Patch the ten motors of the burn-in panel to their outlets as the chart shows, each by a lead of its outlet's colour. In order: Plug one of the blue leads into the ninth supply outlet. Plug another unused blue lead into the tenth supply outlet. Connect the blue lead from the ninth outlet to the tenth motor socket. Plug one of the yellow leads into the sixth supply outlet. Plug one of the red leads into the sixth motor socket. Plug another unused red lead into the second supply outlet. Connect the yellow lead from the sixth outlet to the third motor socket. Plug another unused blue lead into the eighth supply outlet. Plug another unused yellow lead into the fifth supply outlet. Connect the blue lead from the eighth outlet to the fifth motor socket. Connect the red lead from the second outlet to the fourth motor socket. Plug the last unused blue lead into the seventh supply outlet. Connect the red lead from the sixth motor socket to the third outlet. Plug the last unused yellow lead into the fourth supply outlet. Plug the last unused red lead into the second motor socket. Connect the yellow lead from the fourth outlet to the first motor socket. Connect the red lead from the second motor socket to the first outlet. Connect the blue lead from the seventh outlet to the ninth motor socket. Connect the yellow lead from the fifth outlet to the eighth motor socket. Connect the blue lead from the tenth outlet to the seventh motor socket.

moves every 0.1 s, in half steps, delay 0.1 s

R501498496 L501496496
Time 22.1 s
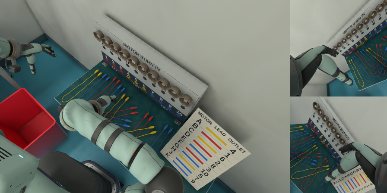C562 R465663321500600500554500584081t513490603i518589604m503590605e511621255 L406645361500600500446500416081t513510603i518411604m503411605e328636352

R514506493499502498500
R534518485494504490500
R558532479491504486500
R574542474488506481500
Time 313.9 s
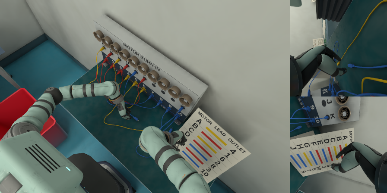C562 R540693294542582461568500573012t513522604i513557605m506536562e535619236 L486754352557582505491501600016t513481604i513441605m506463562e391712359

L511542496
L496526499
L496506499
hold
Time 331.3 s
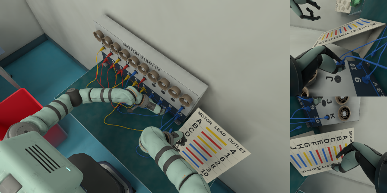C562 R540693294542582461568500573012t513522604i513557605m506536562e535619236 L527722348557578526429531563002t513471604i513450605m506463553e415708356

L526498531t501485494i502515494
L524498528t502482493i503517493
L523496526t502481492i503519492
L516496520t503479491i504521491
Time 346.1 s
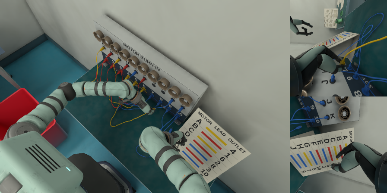C562 R540693294542582461568500573012t513522604i513557605m506536562e535619236 L514725350554581522444515582002t513471604i514452605m505462552e407703361

L516476545490476489500
L518480545490476489500
L522486546492478490500
L521498540496486493500
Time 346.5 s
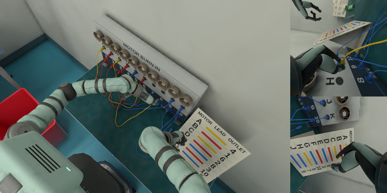C562 R540693294542582461568500573012t513522604i513557605m506536562e535619236 L518721360556579525432527568002t513471604i514452605m505462552e408704361

L520508529
L513506515500498498500
hold
Lt504478490
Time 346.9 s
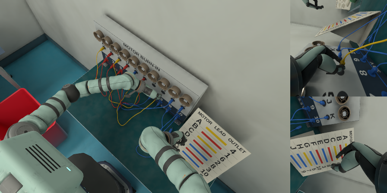C562 R540693294542582461568500573012t513522604i513557605m506536562e535619236 L523722368557578526429531563002t513471604i514452605m505462552e412704360

hold
hold
hold
hold
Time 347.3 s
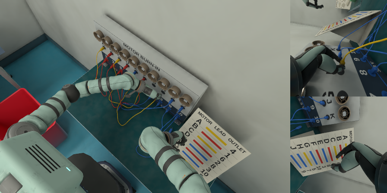C562 R540693294542582461568500573012t513522604i513557605m506536562e535619236 L523722367557578527429531563002t513471604i514452605m505462552e411704360

L503498503498498501500
L507500506
L507500506500498502500
L507496506
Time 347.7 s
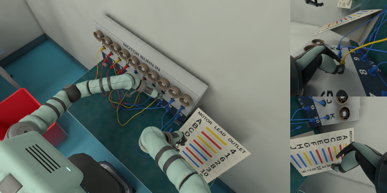C562 R540693294542582461568500573012t513522604i513557605m506536562e535619236 L524722369556579526428531562002t513471604i514452605m505462552e413704359

L505496505
L503496505
hold
hold
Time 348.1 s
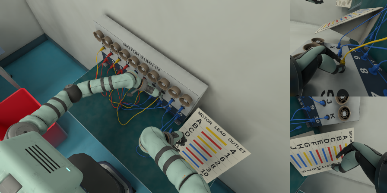C562 R540693294542582461568499573012t513522604i513557605m506536562e535619236 L525722370556579527427530562002t514471604i514452605m505462552e415703359

hold
hold
hold
L501498504t503475489i504524488
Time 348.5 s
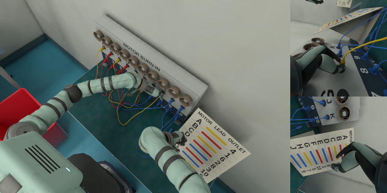C562 R540693294542582461568500573012t513522604i513557605m506536562e535619236 L525722370556579527427530562002t514471604i514452605m505462552e415703359

L501498506t504473488i505526486
L500500508t503473487
L502500509
L500500508
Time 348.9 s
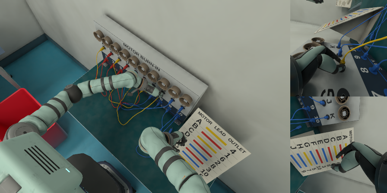C562 R540693294542582461568499573012t513522604i513557605m506536562e535620236 L526722370556579526428530562001t514471604i513452605m505462552e415703359

hold
hold
hold
L504500511
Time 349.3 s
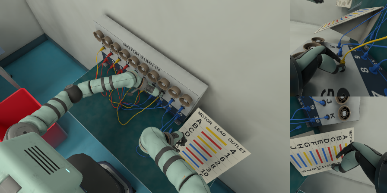C562 R540693294542582461568499573012t513522604i513557605m506536562e535620236 L526722370556579526428531562001t514471604i513452605m505462552e415703359

L505502514
L505500515
L506500518
hold
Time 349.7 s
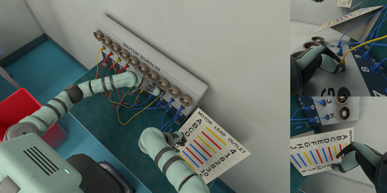C562 R540693294542582461568499573012t513522604i513557605m506536562e535620236 L526722371556579526428531562001t515470604i513451605m505462552e416703359

hold
L498500501t501473487i506527485
L494498492
L494496492
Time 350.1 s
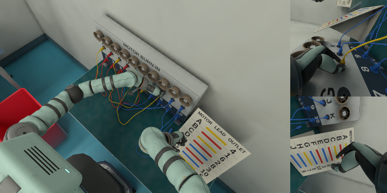C562 R540693294542582461568500573012t513522604i513557605m506536562e535620236 L526722371556579527428530562001t514470604i513452605m505462552e417703358

hold
hold
Lt503479491i504521490
Lt501493498i501508498
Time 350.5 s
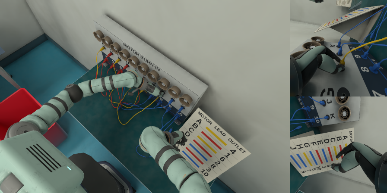C562 R540693294542582461568500573012t513522604i513557605m506536562e535619236 L526722371556579527427530562001t513471604i513451605m505462552e415703359

Lt501500500i500499500
Lt501501500i500499500
Lt501501499i500499499
Lt501502499i500499499
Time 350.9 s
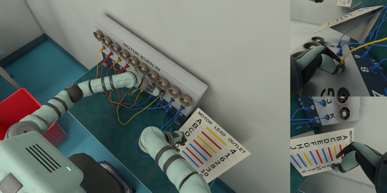C562 R540693294542582461568500573012t513522604i513557605m506536562e535619235 L526722371556579527427530562005t513473604i513449606m505462552e415703359

Lt500505500i500495500m500500501
Lt500506500i500494500m500503503
Lt500504501i500496500m500501503
Lt500501501m500500505
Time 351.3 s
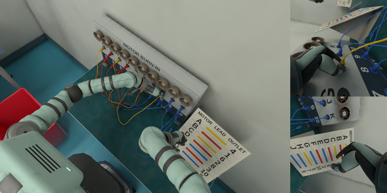C562 R540693294542582461568500573012t513522604i513557605m506536562e535619235 L526722371556579527427530562011t513478604i513444605m505463554e415703359

L497494497m500499506
L487482493m500500502
L479470485m500500502
L474470471501498502500m500500502
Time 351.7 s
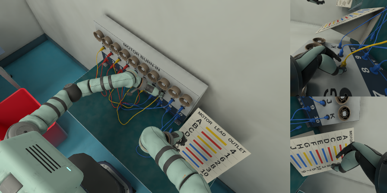C562 R540693294542582461568500573012t513522604i513557605m506536562e535619236 L524720370556579527427530562012t513478605i513443605m505463559e414703360

L475476457506498508500m500500502
L496492454511494515500m500500502
L519508455516490520500
L529512457517490523500
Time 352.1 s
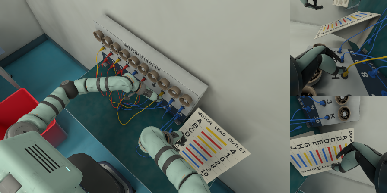C562 R540693294542582461568499573012t513522604i513557605m506536562e535619235 L522717362548581534423521560012t513478605i513443605m505463561e411699362

L528510461518490521500m500500501
L521506470514492518500
L513504478509494512500
hold
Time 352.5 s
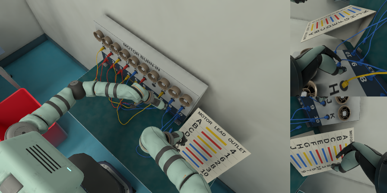C562 R540693294542582461568500573012t513522604i513557605m506536562e535619236 L527720355533582546417502556012t513478605i513443605m505463562e422695359

L499498496
L499496498502500500500
hold
L499496498500500500500
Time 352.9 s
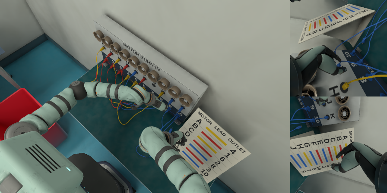C562 R540693294542582461568500573012t513522604i513557605m506536562e535619236 L527721354532582548417500555012t513478605i513443605m505463562e424694359

B500499500
B500490500
B500477499
B500469499
